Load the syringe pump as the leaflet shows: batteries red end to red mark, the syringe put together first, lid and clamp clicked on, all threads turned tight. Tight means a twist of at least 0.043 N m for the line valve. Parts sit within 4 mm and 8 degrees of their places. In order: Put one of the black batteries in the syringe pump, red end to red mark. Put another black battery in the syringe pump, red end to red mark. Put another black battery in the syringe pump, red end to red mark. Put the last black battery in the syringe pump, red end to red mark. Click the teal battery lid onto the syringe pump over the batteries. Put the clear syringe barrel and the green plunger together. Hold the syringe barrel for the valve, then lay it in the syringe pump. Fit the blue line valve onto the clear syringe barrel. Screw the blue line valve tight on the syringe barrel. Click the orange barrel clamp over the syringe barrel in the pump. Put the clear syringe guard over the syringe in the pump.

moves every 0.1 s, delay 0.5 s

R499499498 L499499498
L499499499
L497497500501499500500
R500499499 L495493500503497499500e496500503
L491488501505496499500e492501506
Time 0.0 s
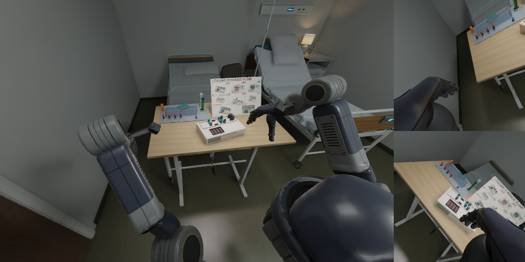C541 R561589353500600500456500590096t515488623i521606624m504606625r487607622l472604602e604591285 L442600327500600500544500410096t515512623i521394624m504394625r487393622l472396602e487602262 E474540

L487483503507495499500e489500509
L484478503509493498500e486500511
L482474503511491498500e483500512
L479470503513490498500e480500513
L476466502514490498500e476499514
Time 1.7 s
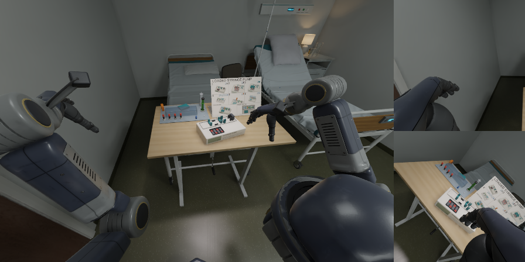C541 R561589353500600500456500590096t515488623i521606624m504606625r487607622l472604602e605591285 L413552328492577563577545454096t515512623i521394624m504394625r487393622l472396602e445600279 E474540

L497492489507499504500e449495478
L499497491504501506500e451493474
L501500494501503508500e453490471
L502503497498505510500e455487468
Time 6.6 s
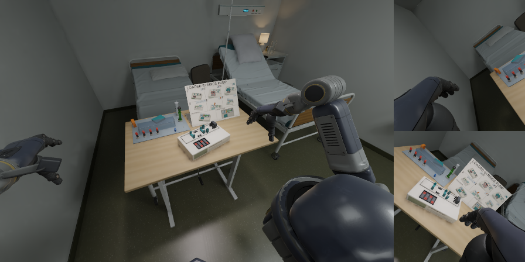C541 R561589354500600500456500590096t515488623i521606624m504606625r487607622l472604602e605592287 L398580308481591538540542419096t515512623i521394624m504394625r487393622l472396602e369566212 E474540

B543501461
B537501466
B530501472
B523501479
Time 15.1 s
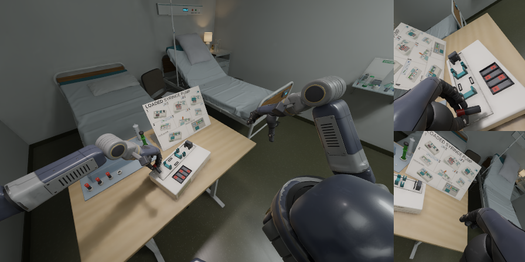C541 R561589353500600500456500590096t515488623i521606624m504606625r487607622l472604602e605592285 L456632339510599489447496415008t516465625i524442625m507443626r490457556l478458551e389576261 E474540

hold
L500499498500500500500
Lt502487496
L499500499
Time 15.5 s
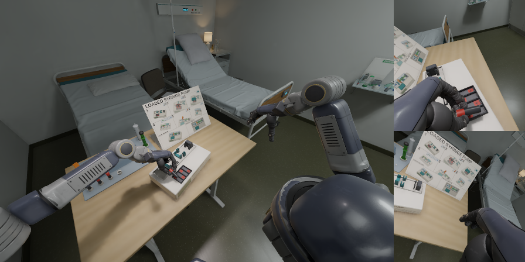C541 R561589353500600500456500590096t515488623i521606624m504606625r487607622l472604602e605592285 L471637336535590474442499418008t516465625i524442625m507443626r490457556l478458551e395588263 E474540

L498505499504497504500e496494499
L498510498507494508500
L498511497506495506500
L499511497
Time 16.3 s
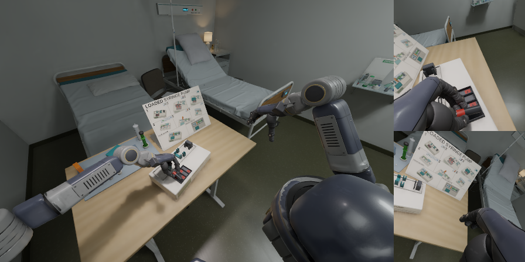C541 R561589353500600500456500590096t515488623i521606624m504606625r487607622l472604602e605592285 L472642336532593482447502415008t516465625i524442625m507443626r490457556l478458551e393587262 E474540

hold
hold
Lt500493498i499504499m500502499
Lt500499500i500500501m500501500
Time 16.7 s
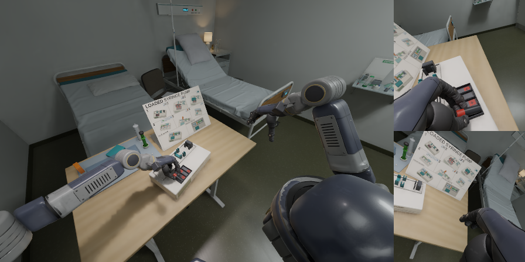C541 R561589353500600500456500590096t515488623i521606624m504606625r487607622l472604602e605592285 L473643336532593482447502415008t516466625i524442626m506444625r490457556l478458551e394588262 E474540

Lt500501500i500498500m500498500
Lt500502500i500497500m500497500
Lt500503499i500496499m500495500
Lt500507500i500493500m500488501r500501502l500501501
Lt499512499i500488499m500480501r500503504l501502505
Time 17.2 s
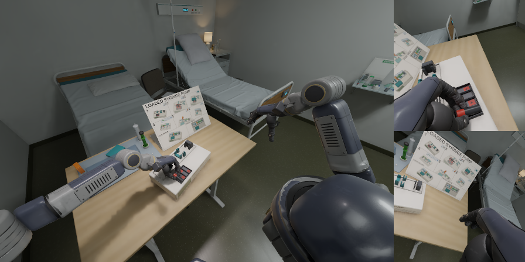C541 R561589353500600500456500590096t515488623i521606624m504606625r487607622l472604602e605592285 L473643336532593482447502415009t516467625i523442626m506444625r490457556l478458551e394588262 E474540

Lt499508500i500490500m500479502r500501505l500501503
Li500494500m500483502r500501503l501502505
Lm500499500r500500502l500500503
Lr500500502l500500502
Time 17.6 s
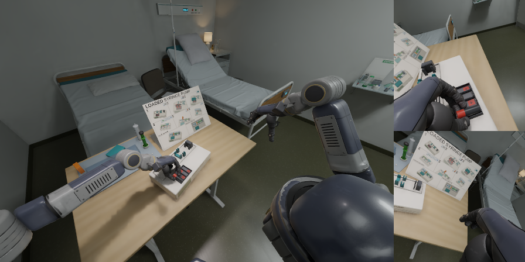C541 R561589353500600500456500590096t515488623i521606624m504606625r487607622l472604602e605592285 L473643335531593482447501415015t516470625i524438626m506443624r490457556l478458551e394588262 E474540

Lm500502501r500500502l500500502
Lm500502501r500500502
Lr500500502
L498494498m500501500r500500502
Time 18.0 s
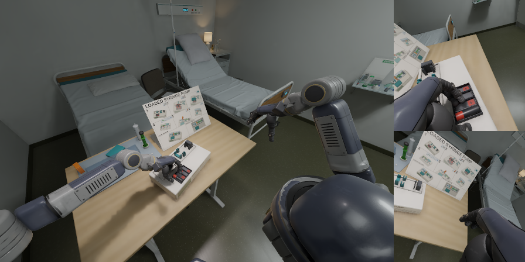C541 R561589353500600500456500590096t515488623i521606624m504606625r487607622l472604602e605592285 L473643335532593482447501415039t515479625i524427626m506424625r490459561l478460556e394588262 E474540

L497483498501500501500r500500502l501500501
L486475500503499506500e490478499
L468476501507498514500r500501501l501501501e485465497
L455481501509497519500e483463492
L450486501510496521500e485464490
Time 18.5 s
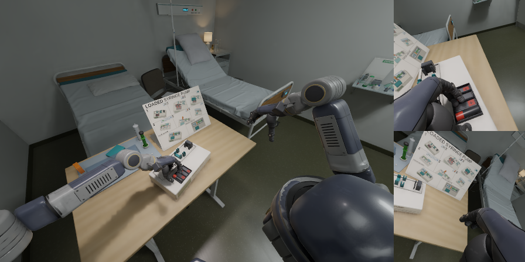C541 R561589353500600500456500590096t515488623i521606624m504606625r487607622l472604602e605592285 L473643335531593482447501415037t515479625i524427626m506427626r490459564l478460559e394588262 E474540

L449491502510496522500
L449495502510496523500
L450498502510496523500
L450501502511496523500e493485490
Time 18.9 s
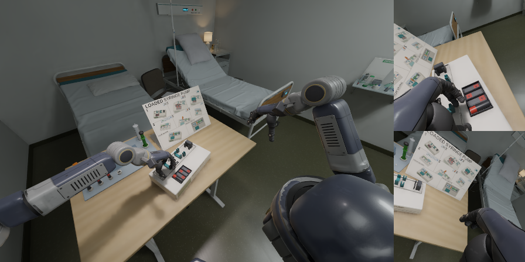C541 R561589353500600500456500590096t515488623i521606624m504606625r487607622l472604602e605592285 L460633336514599491449500414037t515479625i524427626m506427626r490460566l479461560e387575260 E474540

L449503502511497523500e495490492
L449505502510497522500e496497493
L449509502510496522500e495507493
Re500500502 L449514503511496523500e496516493
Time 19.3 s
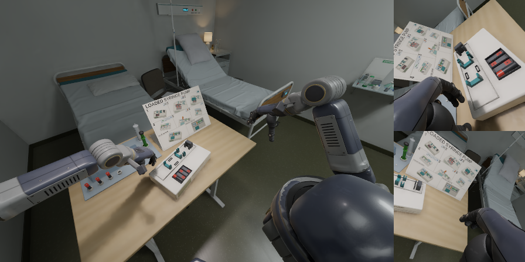C541 R561589353500600500456500590096t515488623i521606624m504606625r487607622l472604602e605592285 L434631339477597508457497410037t515479625i524427626m506427626r490460566l479461560e383564255 E474540

L451517503511497523500e498522495
L454520502510497521500e499526495
L461518502508497517500
L473514501505498512500
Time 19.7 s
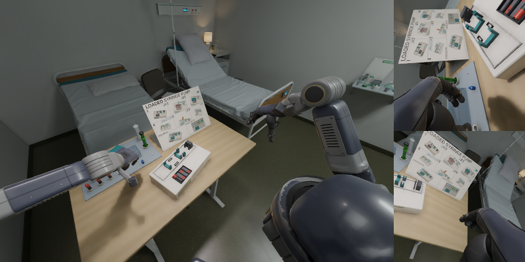C541 R561589353500600500456500590096t515488623i521606624m504606625r487607622l472604602e605592285 L414633340449584518462497408037t515479625i524427626m506427626r490460566l479461560e380562251 E474540

L485508500503499507500
L495502499502500503500
hold
L500499499
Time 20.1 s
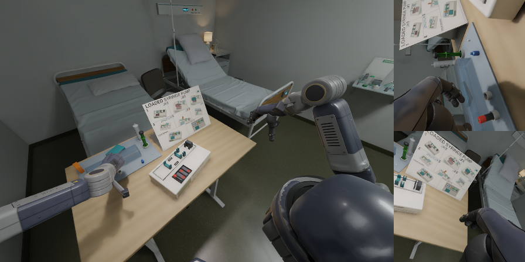C541 R561589353500600500456500590096t515488623i521606624m504606625r487607622l472604602e605591285 L393640342426562525467499406037t515479625i524427626m506427626r490460566l479461560e379572248 E474540

hold
L499505499t500494500i500506500m500506500
L499515499
L500521498500500501500t500494500i500506500m500506500
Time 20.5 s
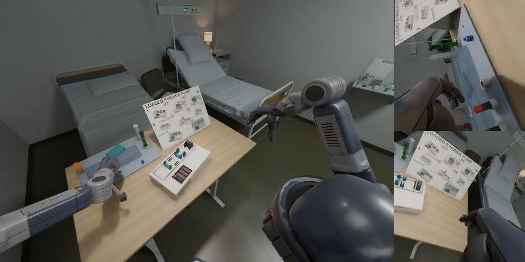C541 R561589353500600500456500590096t515488623i521606624m504606625r487607622l472604602e605592285 L389642342422556527468500405037t515479625i524427626m506427626r490460566l479461560e380575248 E474540

L500520498t500495500i500506500m500506500
L500514499500500500500t500495500i500506500m500506500
Lt500495500i500506500m500506500e502501503
Lt500495500i500506500m500506500
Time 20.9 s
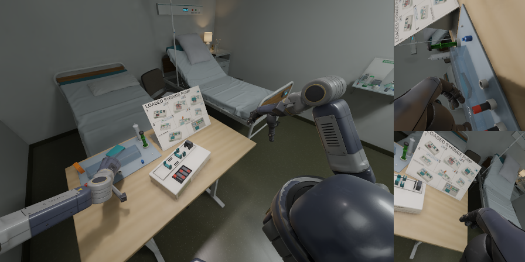C541 R561589353500600500456500590096t515488623i521606624m504606625r487607622l472604602e605592285 L389645342422556527468500405029t515475625i524432626m506432626r490460566l479461560e380577248 E474540

Lt500495500i500506500m500506500
Lt500494500i500507500m500506500
Lt500497499i500503499m500502499
Lt500491497i499504498m500503498r500500499l500500499
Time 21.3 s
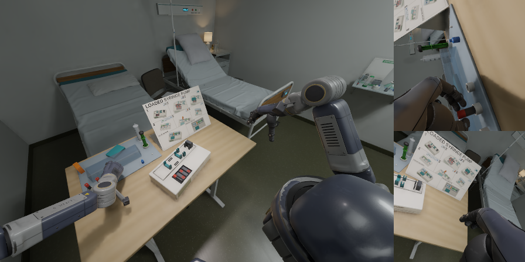C541 R561589353500600500456500590096t515488623i521606624m504606625r487607622l472604602e605592285 L389652342421556526468500405016t515469625i524439626m506439626r490460566l479461560e382582248 E474540

Lt501486495i498505497m500504497r500500497l500500497
Lt501484495i498507497m499506497l501500497
Lt501486495r500500497
Lr500500497l501499497
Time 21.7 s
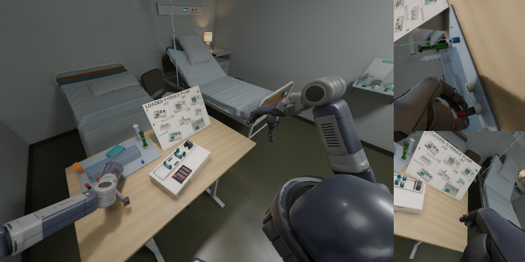C541 R561589353500600500456500590096t515488623i521606624m504606625r487607622l472604602e605592285 L389652342421556527468500405010t515468626i524443627m506444626r490460566l479461560e382581249 E474540

hold
L500494499i499508497m500506497r500500497l500500498
L500483499r500499497l500500498
L504472499499500498500
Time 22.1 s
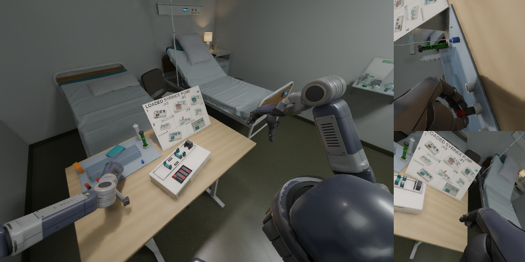C541 R561589353500600500456500590096t515488623i521606624m504606625r487607622l472604602e605592285 L389652342421556526468500405008t515466624i524442626m506443626r490460562l479461557e382581249 E474540

L512465499497501495500e495472501
L523461499495502490500t502487496r500499498l500499498e497465504
L535459500492503485500e500460507
Re500500501 L546462501490503480500e505461510
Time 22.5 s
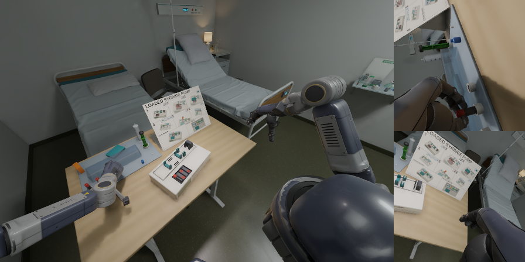C541 R561589353500600500456500590096t515488623i521606624m504606625r487607622l472604602e605592285 L389648342421556526468500405008t515466624i524443626m506443625r490460559l479461554e381579248 E474540

L552470501489504478500r499499499l500499499e507469511
L553480501488504477500e509482513
L554489501488504476500e510494515
L553494501488504475500
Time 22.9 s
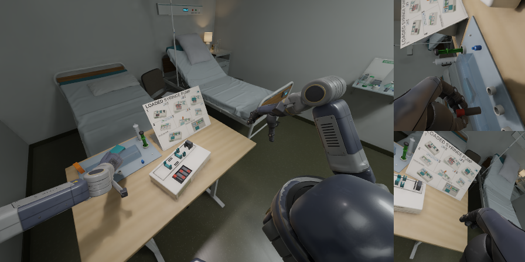C541 R561589353500600500456500590096t515488623i521606624m504606625r487607622l472604602e605592285 L399633343431568524465497406007t515465624i524443626m506444625r490459557l479460552e380565249 E474540

L553497501488504475500
L553498501487504476500
L553500501487504476500e514523518
L553505501488504476500e518528520
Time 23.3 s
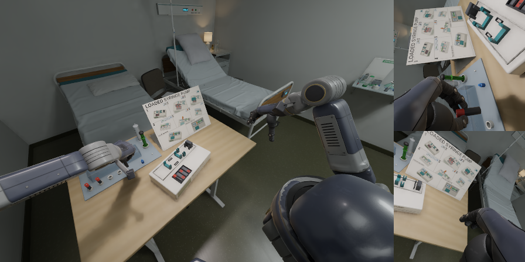C541 R561589353500600500456500590096t515488623i521606624m504606625r487607622l472604602e605591285 L426624343463592512457494410007t515465624i524443626m506444625r490458556l478459551e383556255 E474540

L553512501488504476500t503488496i498509497r500499500e520534518
L550520501489504477500
L546527501490503479500
L537528500492502483500
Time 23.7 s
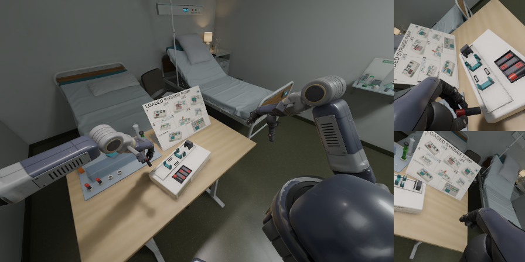C541 R561589353500600500456500590096t515488623i521606624m504606625r487607622l472604602e605592285 L448624344495600496450494413007t515465624i524443626m506444625r490458556l478459551e388564262 E474540

L526521500495502488500
L514512499497501493500
L505504498
hold
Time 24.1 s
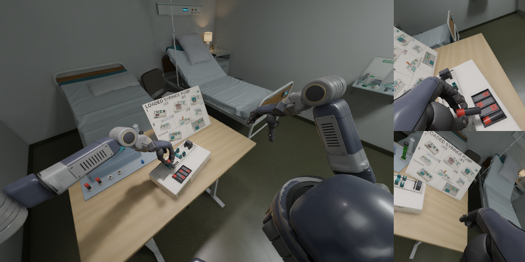C541 R561589353500600500456500590096t515488623i521606624m504606625r487607622l472604602e605591285 L471632344527594479444498417007t515465624i524443626m506444625r490457556l478459551e398580269 E474540

hold
hold
hold
L498504499503495502500
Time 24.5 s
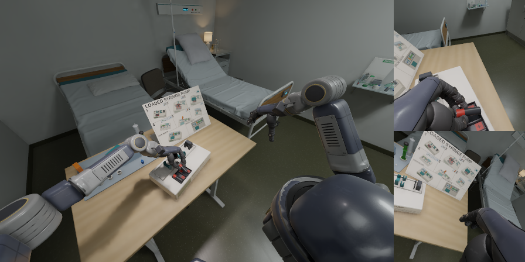C541 R561589353500600500456500590096t515488623i521606624m504606625r487607622l472604602e605591285 L479638344538588473442499418007t515465624i524443626m506444625r490457556l478459551e404588271 E474540

L497508498506491503500t504487496e489497493
L497510497505493502500
L499510498502496500500
L502507498
L503503497
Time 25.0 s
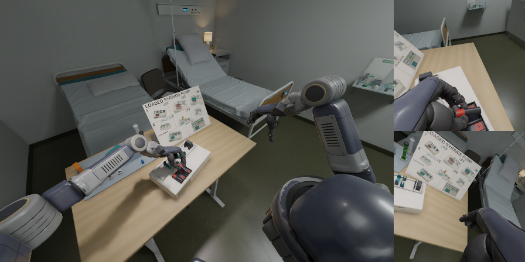C541 R561589353500600500456500590096t515488623i521606624m504606625r487607622l472604602e605591285 L479638345538589474443500418007t515465624i524443626m506444625r490457556l478459551e403588270 E474540

hold
L501500497
hold
hold
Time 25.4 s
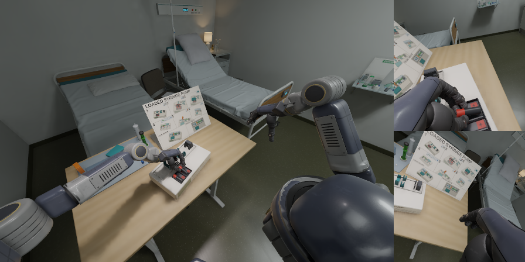C541 R561589353500600500456500590096t515488623i521606624m504606625r487607622l472604602e605592285 L479643345538591482451503413007t516466624i524442626m506444625r490457556l478459551e401589268 E474540

Lt502490497i498507497m500503499
Lt501497499i499503499m500501499
Lt500501500i500499500m500499500
Lt500502500i500498500m500498500
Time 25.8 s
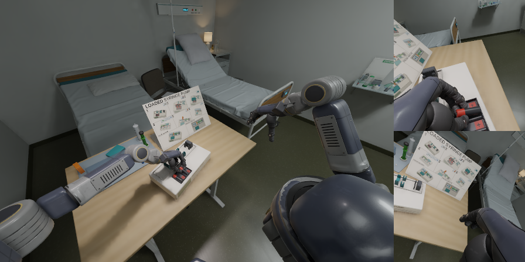C541 R561589353500600500456500590096t515488623i521606624m504606625r487607622l472604602e605592285 L479643344538591482451503413007t516466624i524443626m506445625r490457556l478459551e401589268 E474540

Lt500503500i500496500m500496500
Lt500503500i500495500m500495501
Lt500511500i500488500m500483501r500500503l500500503
Li500489500m500480501r500501504l500501503
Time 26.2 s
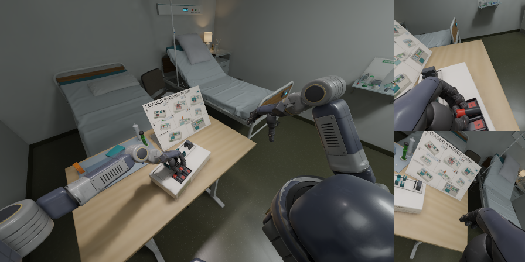C541 R561589353500600500456500590096t515488623i521606624m504606625r487607622l472604602e605592285 L479643344538591482451503413009t516467624i524442626m506445624r490457556l478459551e401589268 E474540

Lt500507500m500479502r500502507l501502506
Lm500494501l500501503
Lm500500501r500499503
Lm501501501r500500502l500500502
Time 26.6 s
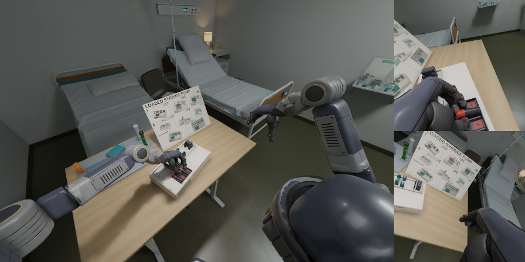C541 R561589353500600500456500590096t515488623i521606624m504606625r487607622l472604602e605592285 L479643344538591482451503413020t516472624i524435626m506441623r490457557l478459551e401589268 E474540

Lr500500502
hold
L499498498m500500501r500501501l501500501
L496488497501498500500r500501501l501500501
